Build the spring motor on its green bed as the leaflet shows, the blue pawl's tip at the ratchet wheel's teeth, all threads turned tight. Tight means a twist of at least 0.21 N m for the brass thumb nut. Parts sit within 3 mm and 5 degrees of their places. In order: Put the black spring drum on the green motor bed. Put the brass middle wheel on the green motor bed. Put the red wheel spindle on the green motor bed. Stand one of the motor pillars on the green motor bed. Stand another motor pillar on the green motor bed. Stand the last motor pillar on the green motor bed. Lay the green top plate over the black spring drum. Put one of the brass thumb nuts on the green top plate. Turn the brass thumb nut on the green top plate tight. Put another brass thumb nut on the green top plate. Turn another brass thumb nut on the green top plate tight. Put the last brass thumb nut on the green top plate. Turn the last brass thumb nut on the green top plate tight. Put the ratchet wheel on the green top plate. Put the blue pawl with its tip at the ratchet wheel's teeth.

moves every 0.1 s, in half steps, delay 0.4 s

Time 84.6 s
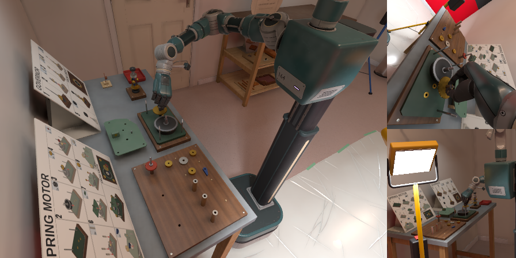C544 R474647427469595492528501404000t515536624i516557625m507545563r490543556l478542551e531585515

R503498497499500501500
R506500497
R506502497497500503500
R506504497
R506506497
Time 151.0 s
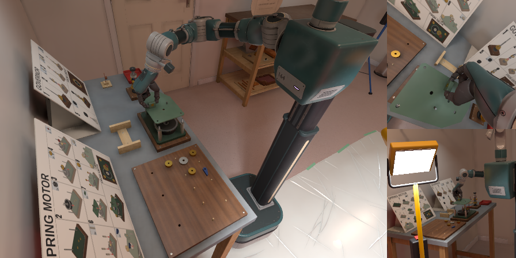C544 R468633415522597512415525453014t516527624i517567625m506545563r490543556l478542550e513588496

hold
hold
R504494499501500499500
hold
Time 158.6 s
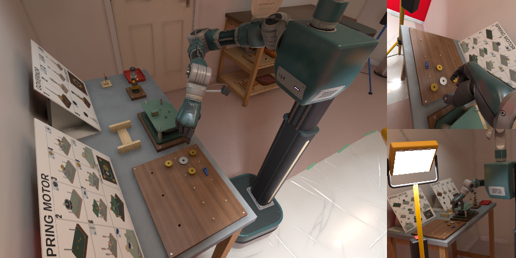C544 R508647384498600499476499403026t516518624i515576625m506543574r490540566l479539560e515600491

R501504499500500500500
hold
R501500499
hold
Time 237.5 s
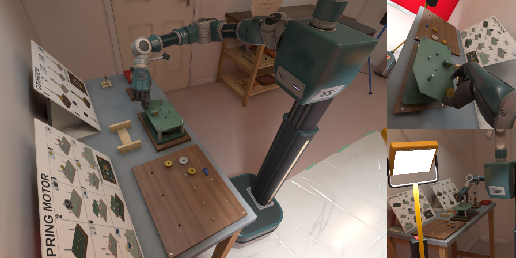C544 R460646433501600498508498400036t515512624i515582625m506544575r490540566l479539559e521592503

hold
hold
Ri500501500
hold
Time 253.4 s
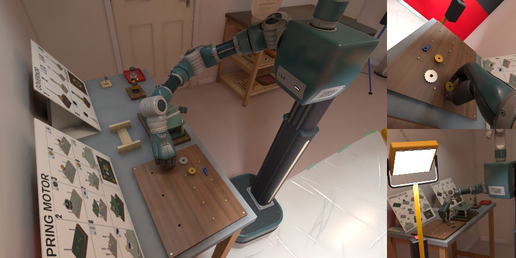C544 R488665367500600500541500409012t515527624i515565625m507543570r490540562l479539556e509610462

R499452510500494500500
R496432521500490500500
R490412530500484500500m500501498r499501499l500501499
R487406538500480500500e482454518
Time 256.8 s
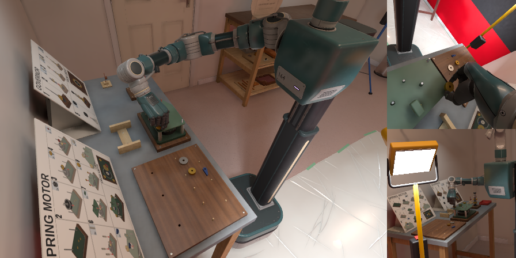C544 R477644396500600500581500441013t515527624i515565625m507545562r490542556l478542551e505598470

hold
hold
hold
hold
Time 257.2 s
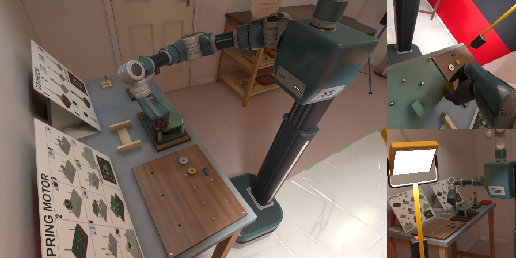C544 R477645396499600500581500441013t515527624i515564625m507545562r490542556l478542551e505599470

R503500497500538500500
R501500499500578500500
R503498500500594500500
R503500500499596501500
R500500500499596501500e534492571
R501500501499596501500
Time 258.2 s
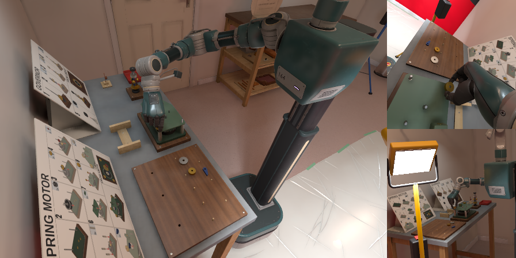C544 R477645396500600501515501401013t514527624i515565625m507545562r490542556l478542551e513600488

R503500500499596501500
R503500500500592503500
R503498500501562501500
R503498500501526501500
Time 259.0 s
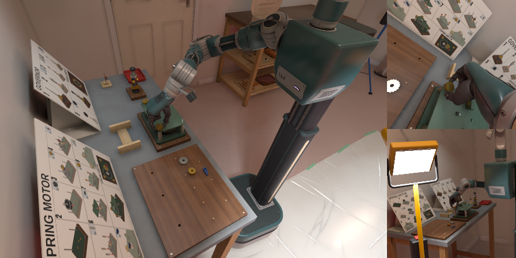C544 R477645396500600499411499454012t514528624i515565625m507545562r490542556l478542551e518608488

Rt500495500i500505500r500499502l500499502
Rt496496500i504504500m500500503r500499503
R501500499t490499500i510501500r500499503l501499502
Rt485504500i514495500m500499502
Rt485508500i513492500m500499502r500500502l501500502
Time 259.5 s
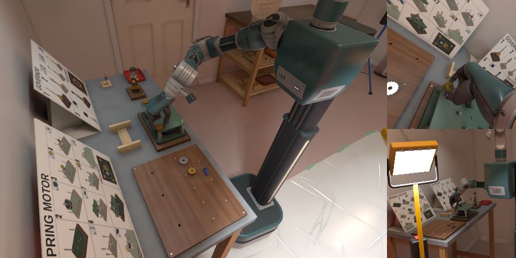C544 R477645396500600499409499459012t515528624i515565625m507545562r490542556l478542551e518609488

Rt493509500i507492500
Rt502511500i499490499m500500502
Rt510513499i493487497r500500501
Rt511513499i492486496
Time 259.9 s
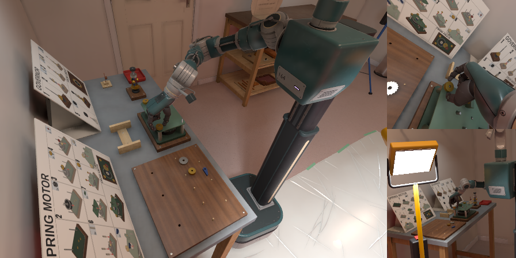C544 R477645397499600500409499459018t509524624i522569625m507545565r490541559l478541553e518609488

Rt512507499i494490496
Rt512507499i494490496l500500501
Rt513508498i493490495r500500501
Rt513509497i493490495m500500501
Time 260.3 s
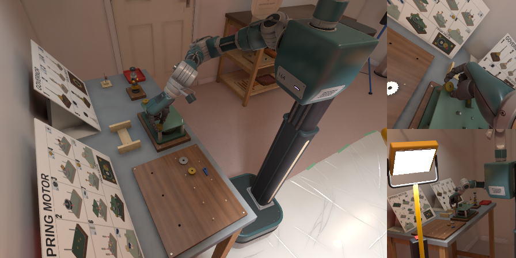C544 R477645396500600500409499459002t500535624i530559625m507544568r490541561l479541555e518609488

Rt513510496i492490495
Rt513512496
Rt513513496i494488496
Rt511514496
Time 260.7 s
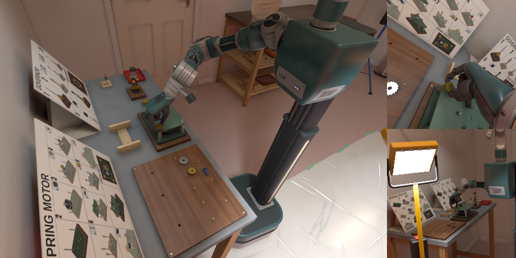C544 R477645396499600499409499459005t503532625i527560626m507544568r490541562l478541556e518609487

hold
Rt503497500i498502500
Rt502495500i499505500
Rt500495500i500505500
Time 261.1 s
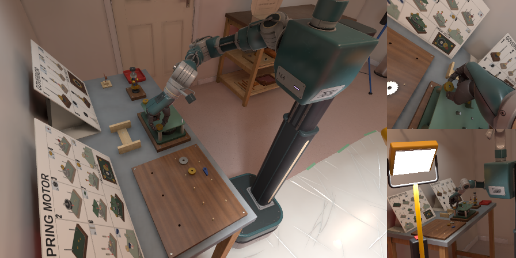C544 R477646397500600500409499459011t511529624i519564625m507544569r490541562l478541556e518609488

Rt493498500i506502500
Rt486503500i513497500
Rt483507500i516493500
Rt488509500i511492500
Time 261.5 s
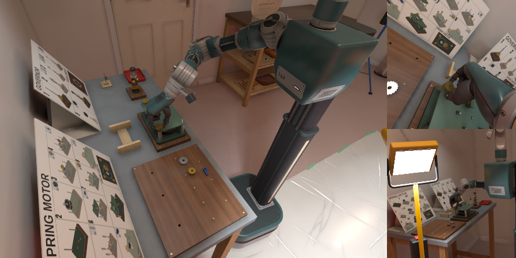C544 R477646397499600500409499459013t515527625i515566626m507544569r490541562l478541556e518609488

Rt498510500i503490499
Rt507513499i495487497
Rt511514498i492486496
Rt512508499i493490497
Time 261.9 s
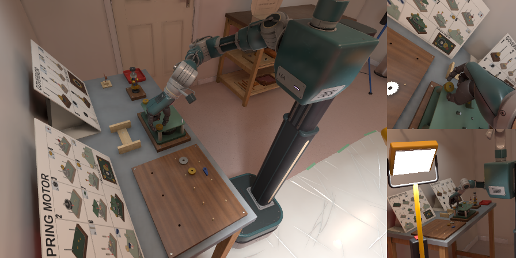C544 R477645396500600500409499459015t503526625i527566626m507544569r490541562l478541556e517609487

hold
Rt512508498i494490496
Rt512509497i493490495
Rt513510497i493490495
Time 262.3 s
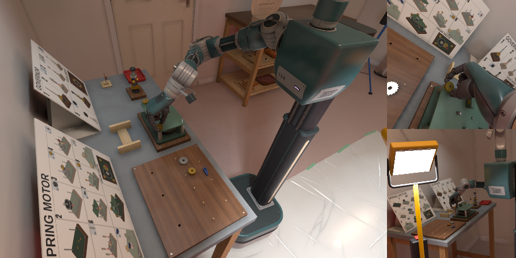C544 R477645396500600500409499459002t500534625i530558625m507544569r490541562l478541556e518609487

Rt513511496i493489495
Rt513513496i494488496
Ri495487496
Rt510515496
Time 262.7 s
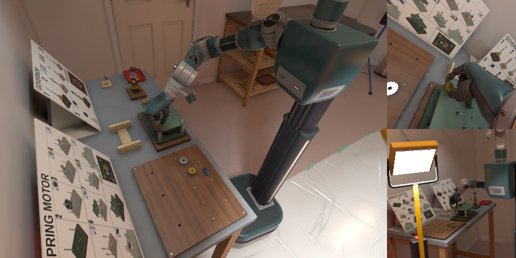C544 R477645396499600499409499459006t504532625i526561626m507544569r490541562l478541556e518609488

Rt504499500i498501500
Rt502496500i499504500
Rt501495499i500505499
Rt496497499i504503499
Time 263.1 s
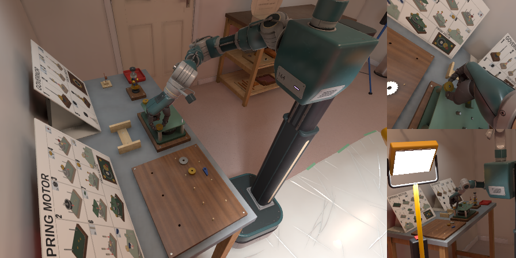C544 R477646397499600500409499459011t513528625i517564626m507544569r490541562l478541556e518609488

Rt488501500i510500500
Rt483506500i515495500
Rt485508500i514492500
Rt494510499i507491499
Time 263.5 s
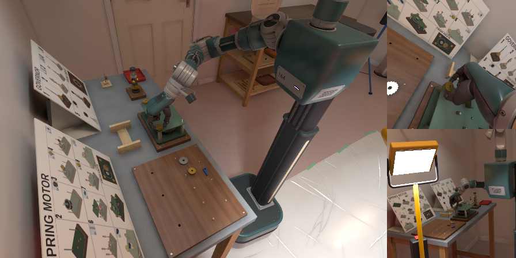C544 R477645397499600500409499459015t516525625i515567626m507544569r490541562l478541556e518609488

Rt504512499i498488498
Rt510514499i492486497
Rt512508500
hold
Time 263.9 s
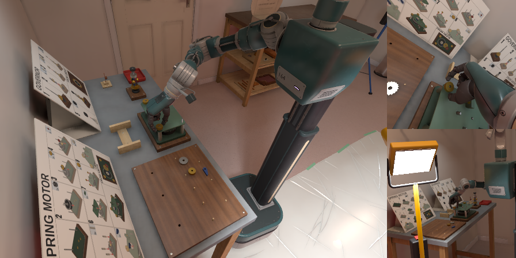C544 R477645396500600500409499459012t500528625i530565625m507544569r490541562l478541556e517609487

Rt512508499i494490496
Rt512508498i493490496
Rt513509497i492490495
Rt513510496i492490495
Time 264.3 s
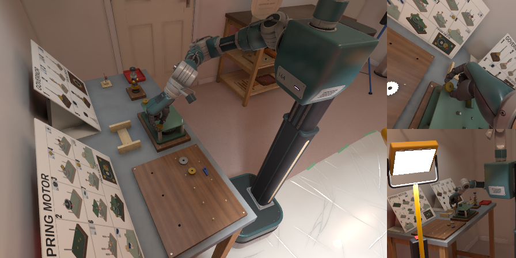C544 R477645396499600499409499459002t501534624i529559626m507544569r490541562l478541556e517609487

Rt513512496i493489495
Rt512514496
Rt510515496i498487496
Rt504500500i498501500
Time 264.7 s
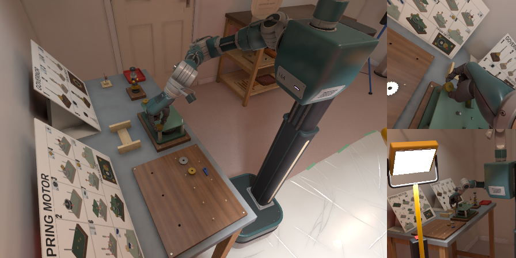C544 R477645396499600499409499459007t505531625i525562626m507544569r490541562l478541556e517609487

Rt503497499i498503500
Rt502495500i499505500
Rt499496500i501503500
Rt491499500i508501500
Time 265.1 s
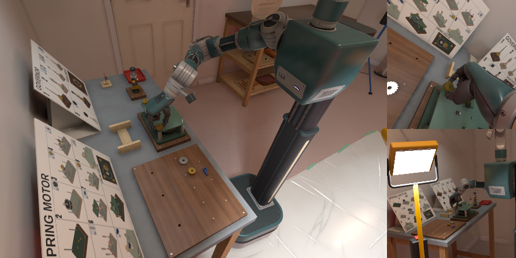C544 R477645397499600500409499459011t514528625i516564625m507544569r490541562l478541556e518609488

Rt485504500i514496500
Rt483508500i515493500
Rt490509500i510491500
Rt500511499i501490498
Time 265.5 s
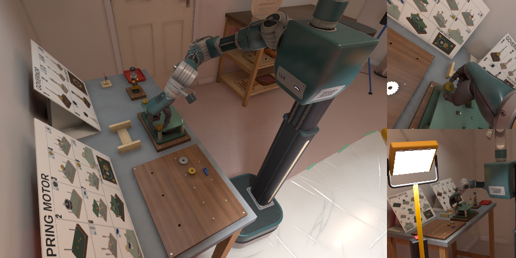C544 R477645396500600500409499459018t516524624i515569626m507544569r490541562l478541556e518609487

Rt509514499i494487497
Rt511514498i492486496
Rt511508499i493490497
Rt512507499
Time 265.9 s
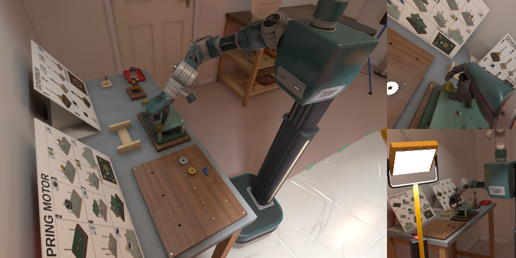C544 R477645396500600500409499459012t500528625i530565626m507544569r490541562l478541556e517609487

Rt512507498i493491495
Rt513509497i493490495
Rt513510497i493490495
Rt513512496i493489495
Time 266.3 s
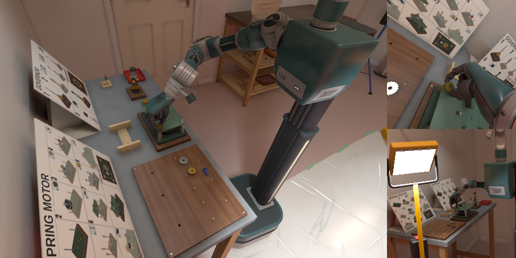C544 R477645396500600500409499459002t501535624i529559626m507544569r490541562l478541556e518609487

Rt512513496i494488496
Rt511514496
hold
Rt503498500i499502500
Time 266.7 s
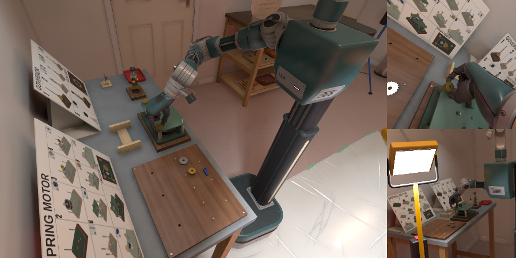C544 R477645396500600499409499459008t505530624i524562625m507544569r490541562l478541556e518609488

Rt502495500i499505500
Rt500495500
Rt495498500i505502500
Rt487502500i512498500
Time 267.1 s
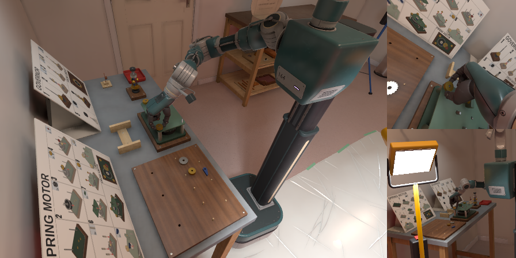C544 R477646397499600500409499459012t515528625i516565626m507544569r490541562l478541556e518609488

Rt483507500i516494500
Rt486509499i512492499
Rt495510499i504491499
Rt505512499i496488498
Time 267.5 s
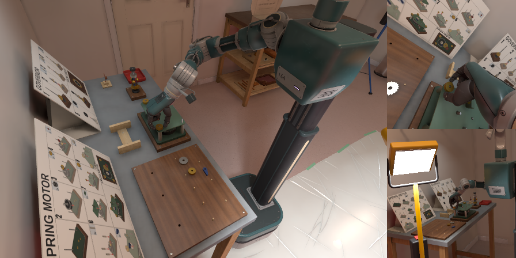C544 R477645396500600500409499459018t515523625i516569626m507544569r490541562l478541556e517609487

Rt511513499i492486497
Rt512508500i493490497
Rt512507499
Rt512508499
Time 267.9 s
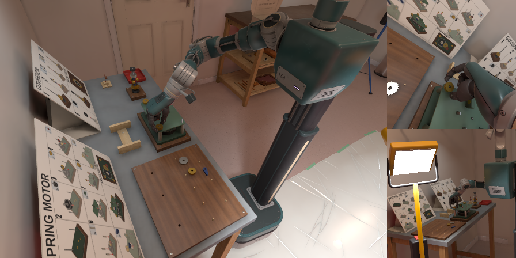C544 R477645396500600500409499459006t498532624i532561625m507544569r490541562l478541556e517609487

Rt512509497i494490495
R504500499t513510497i493490495
Rt513510496i492489495
Rt513512496i493488495
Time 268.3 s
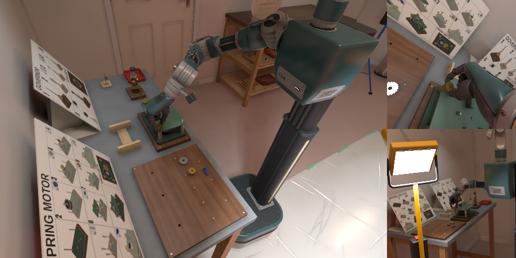C544 R477645396499600499409499459003t501534625i528559626m507544569r490541562l478541556e517609487

Rt512513496i495487496
Rt511515496
Rt504499500i498501500
Rt502496500i499504500
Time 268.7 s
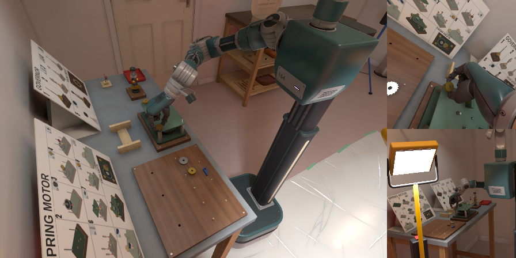C544 R477645396499600500409499459009t507530624i522563626m507544569r490541562l478541556e518609488

Rt501495500i499505500
Rt498497500i503503500
Rt490500500i509500500
Rt484505500i515495500
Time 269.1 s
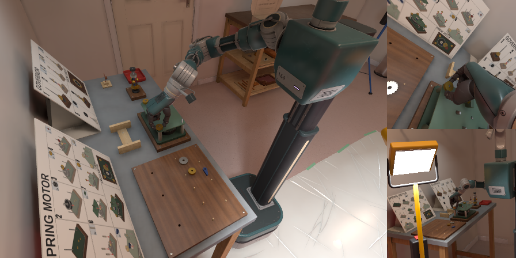C544 R477645397499600500409499459012t515528625i515565626m507544569r490541562l478541556e518609488

Rt484508500i515492500
Rt491509499i508491499
Rt502511499i499489498
Rt510514498i493487496
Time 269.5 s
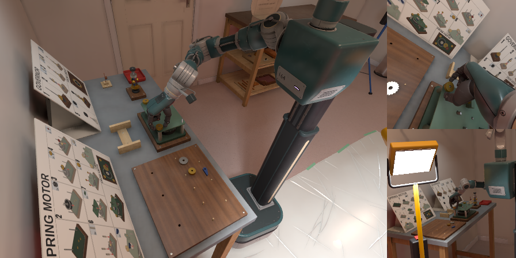C544 R477645396500600500409499459018t513524625i518569626m507544569r490541562l478541556e517609487

Rt511513498i492487496
Rt512507500i494490497
Rt512507499i494490496
Rt513507499i494490496
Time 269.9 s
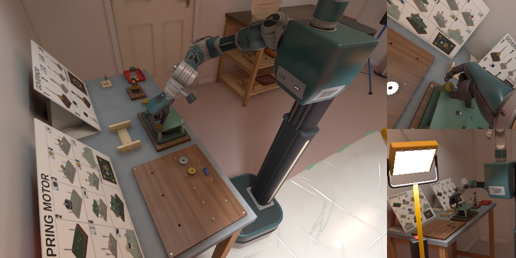C544 R477645396500600500409499459004t499533624i531559625m507544569r490541562l478541556e518609487

Rt513509497i493490495
Rt513510496i492490495
Rt513511496i492489495
Rt513513496
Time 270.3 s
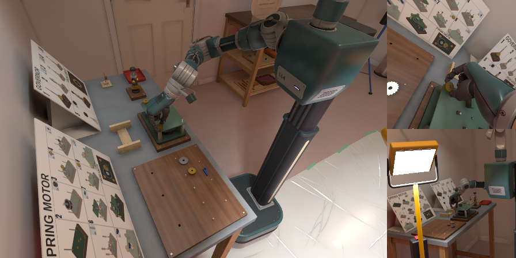C544 R477645396499600499409499459003t502534625i528560626m507544569r490541562l478541556e518609487

Ri497487496
hold
Rt503498499i498502500
Rt502495499i499505500
